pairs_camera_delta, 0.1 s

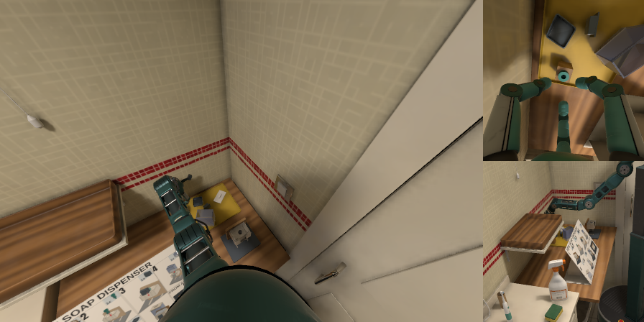R -324 210 843, -2 71 71, 27 68 -68, 46, tips 0 -32 153, 27 16 153, -27 16 153. Base. Camera 888, 0 -70 -71

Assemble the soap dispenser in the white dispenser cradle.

position x=+0 y=+4 z=+3 rotation rx=+0.3 ry=-0.2 rz=-1.4 grip=+1 index index_x=+0 index_y=+0 index_z=+0 middle middle_x=+0 middle_y=+0 middle_z=+0 | base forward=+0 left=+0 turn_left=+0.0
